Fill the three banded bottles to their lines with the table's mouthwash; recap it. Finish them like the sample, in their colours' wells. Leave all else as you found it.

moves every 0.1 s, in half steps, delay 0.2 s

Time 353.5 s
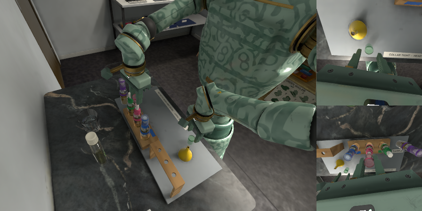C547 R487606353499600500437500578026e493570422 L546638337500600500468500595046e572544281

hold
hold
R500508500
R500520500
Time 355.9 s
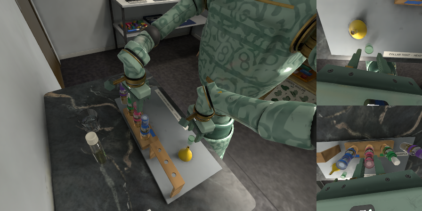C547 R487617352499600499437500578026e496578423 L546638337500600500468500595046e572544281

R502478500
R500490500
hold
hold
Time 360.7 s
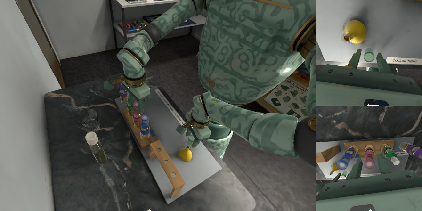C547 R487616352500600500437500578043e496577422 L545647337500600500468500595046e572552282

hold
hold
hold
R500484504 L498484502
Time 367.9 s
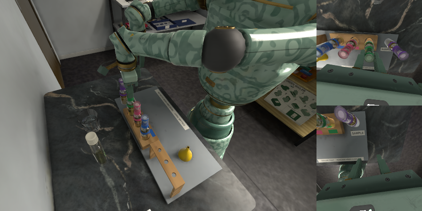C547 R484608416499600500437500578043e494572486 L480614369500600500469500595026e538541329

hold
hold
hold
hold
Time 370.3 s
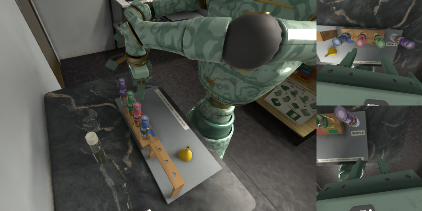C547 R484608416499600500437500578043e494572486 L494604360499600500469500595070e547528309

L592500441
L590500443
L575500453
L556500465
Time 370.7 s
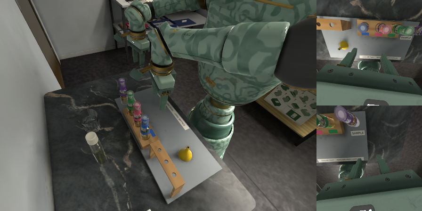C547 R484608416499600500437500578043e494572486 L513603347499600500469499595070e560524293

L530500482
L511502495
hold
L502500500
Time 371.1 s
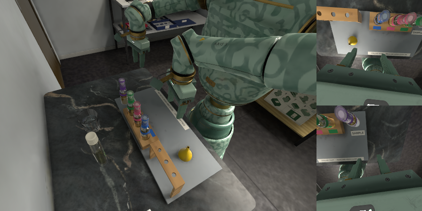C547 R484608416499600500437500578043e494572486 L523603341500600501468499595070e566523288

hold
hold
hold
hold
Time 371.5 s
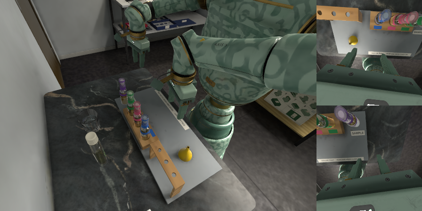C547 R484608416499600500437500578043e494572486 L523603341500600500468500595070e566523288

hold
hold
hold
hold
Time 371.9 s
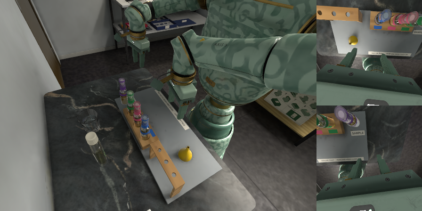C547 R484608416499600500437500578043e494572486 L523603341500600500468500595070e566523288

hold
hold
hold
hold
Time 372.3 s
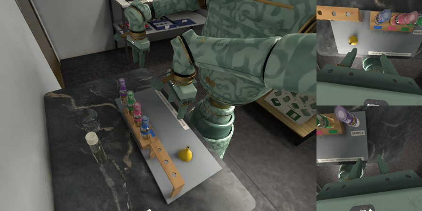C547 R484608416499600500437500578043e494572486 L523603341500600500468500595070e566523288

hold
hold
hold
hold
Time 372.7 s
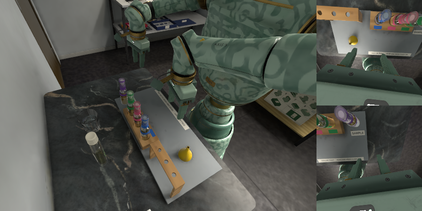C547 R484608416499600500437500578043e494572486 L523603341500600500468500595070e566523288

hold
hold
hold
hold
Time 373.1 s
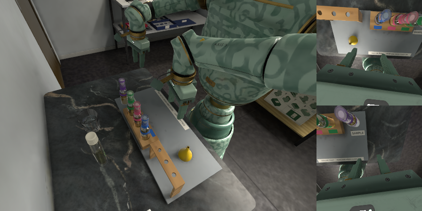C547 R484608416499600500437500578043e494572486 L523603341500600500468500595070e566523288

hold
hold
hold
hold
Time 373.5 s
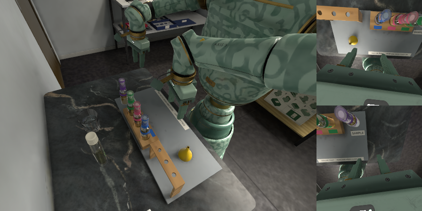C547 R484608416499600500437500578043e494572486 L523603341500600500468500595070e566523288

hold
hold
hold
hold
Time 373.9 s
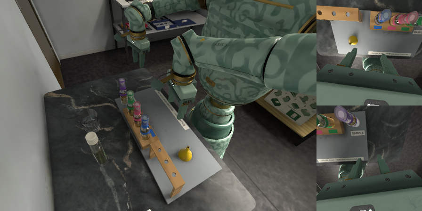C547 R484608416499600500437500578043e494572486 L523603341500600500468500595070e566523288

hold
hold
hold
hold
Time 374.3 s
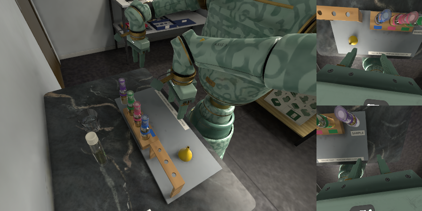C547 R484608416499600500437500578043e494572486 L523603341500600500468500595070e566523288

hold
hold
hold
hold
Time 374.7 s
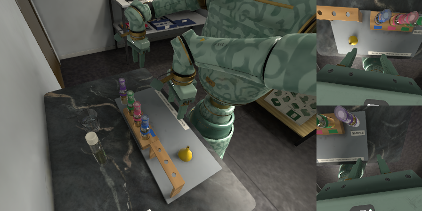C547 R484608416499600500437500578043e494572486 L523603341500600500468500595070e566523288

hold
hold
hold
hold
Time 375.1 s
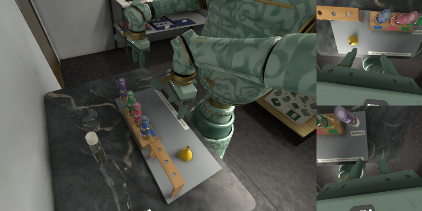C547 R484608416499600500437500578043e494572486 L523603341500600500468500595070e566523288

hold
hold
hold
hold
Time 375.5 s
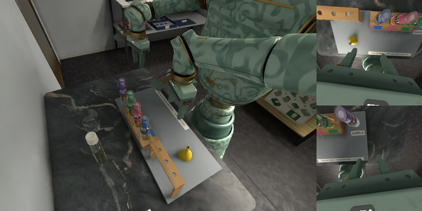C547 R484608416499600500437500578043e494572486 L523603341500600500468500595070e566523288

hold
hold
hold
hold
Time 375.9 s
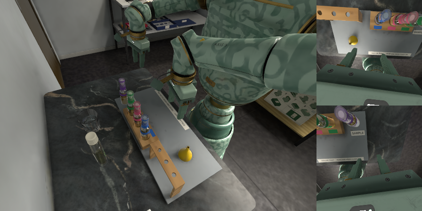C547 R484608416499600500437500578043e494572486 L523603341500600500468500595070e566523288

hold
hold
hold
hold
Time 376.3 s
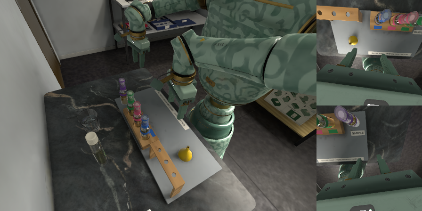C547 R484608416499600500437500578043e494572486 L523603341500600500468500595070e566523288

hold
hold
hold
hold
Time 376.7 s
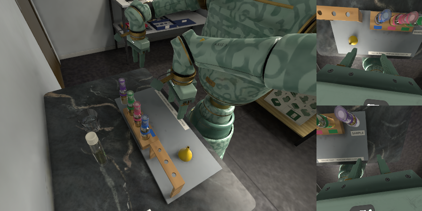C547 R484608416499600500437500578043e494572486 L523603341500600500468500595070e566523288

hold
hold
hold
hold
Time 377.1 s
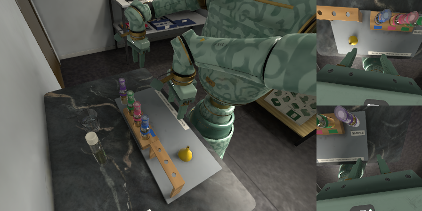C547 R484608416499600500437500578043e494572486 L523603341500600500468500595070e566523288

hold
hold
hold
hold
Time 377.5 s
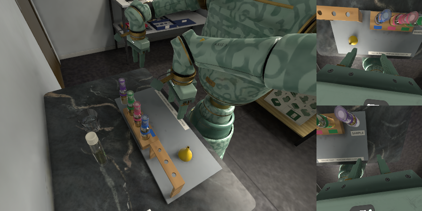C547 R484608416499600500437500578043e494572486 L523603341500600500468500595070e566523288

hold
hold
hold
hold
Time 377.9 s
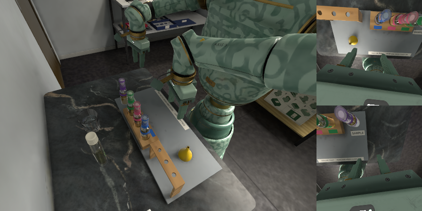C547 R484608416499600500437500578043e494572486 L523603341500600500468500595070e566523288

done
